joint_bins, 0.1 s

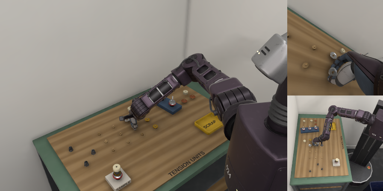R joints -17 84 -16 102 36 -71 116, 329 -531 25, 0 0 -100, 12 -99 0, 22, tips 13 22 104, 20 55 106, 5 57 105, -9 35 48, -18 35 43. Torso joints 730. Base. Camera 377 370 837, -9 -81 -58, -99 12 -2

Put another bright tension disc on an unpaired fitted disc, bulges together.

125 134 128 130 132 130 131 21 128 128 128 128 128 128 128 128 128 128 129 127 128 128 128 128 128 128 128
